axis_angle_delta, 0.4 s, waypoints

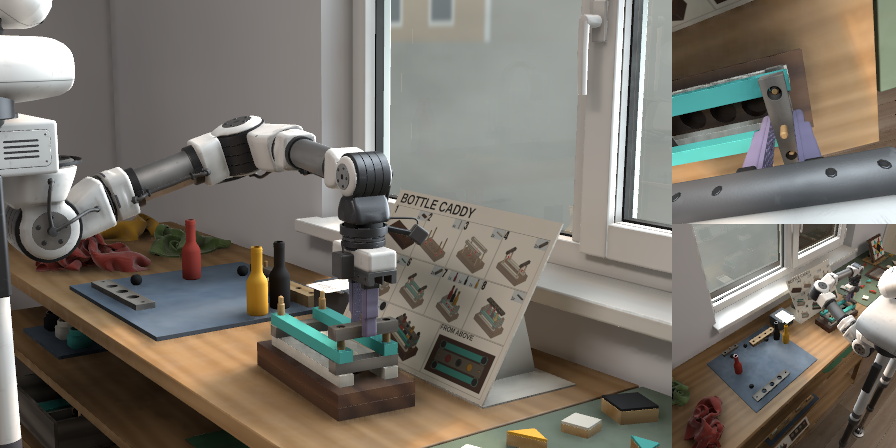R 576 -416 125, 0 0 -100, -10 -99 0, 22. Base. Camera -249 -1573 538, 55 82 -18, 83 -56 0

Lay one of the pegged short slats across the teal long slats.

position: -0.1 0.0 -1.6; rotation: 0.30 0.22 -0.93 0.1; gripper: 0.0
base: 0.0 0.0 0.0
